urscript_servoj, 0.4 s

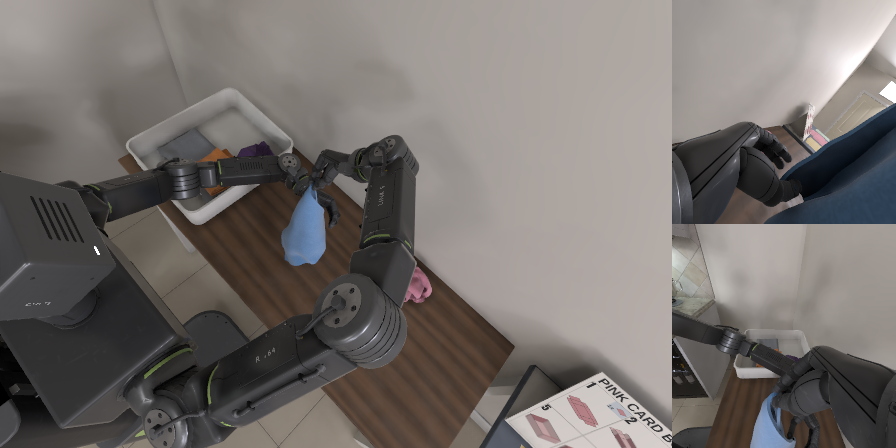R joints 131 21 -134 75 -1 69 148, 499 -39 1213, -53 16 -83, 40 91 -8, 0, tips 11 34 105, 18 44 106, 3 44 106, -11 38 102, -23 40 92. L joints 54 15 -59 51 136 -62 -10, 551 -53 976, -62 -76 -18, -77 63 1, 22, tips 13 -22 104, 18 -57 105, 3 -57 105, -11 -57 102, -23 -59 92. Torso joints 761. Base. Camera 188 -304 1828, 40 24 -89, 70 -70 13
servoj([2.2817, 0.3749, -2.3413, 1.3039, -0.0251, 1.2076, 2.5758]) # right
rq_move(255) # right
set_thumb([0.011, 0.034, 0.105]) # right
set_index([0.018, 0.044, 0.106]) # right
set_middle([0.003, 0.044, 0.106]) # right
set_ring([-0.011, 0.038, 0.102]) # right
set_little([-0.023, 0.040, 0.092]) # right
servoj([0.9385, 0.2594, -1.0269, 0.8965, 2.3652, -1.0795, -0.1797]) # left
rq_move(184) # left
set_thumb([0.013, -0.022, 0.104]) # left
set_index([0.018, -0.057, 0.105]) # left
set_middle([0.003, -0.057, 0.105]) # left
set_ring([-0.011, -0.057, 0.102]) # left
set_little([-0.023, -0.059, 0.092]) # left
set_torso([0.761])
set_base([0.000, 0.000, 0.0000])

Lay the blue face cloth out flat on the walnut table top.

set_thumb([0.013, 0.043, 0.102]) # right
set_index([0.017, 0.039, 0.104]) # right
set_middle([0.003, 0.040, 0.104]) # right
servoj([0.9159, 0.2920, -1.0238, 0.9648, 2.3577, -1.0258, -0.1571]) # left
rq_move(213) # left
set_thumb([0.013, -0.029, 0.103]) # left
set_index([0.018, -0.052, 0.104]) # left
set_middle([0.003, -0.055, 0.104]) # left
set_ring([-0.011, -0.051, 0.102]) # left
set_little([-0.023, -0.052, 0.092]) # left
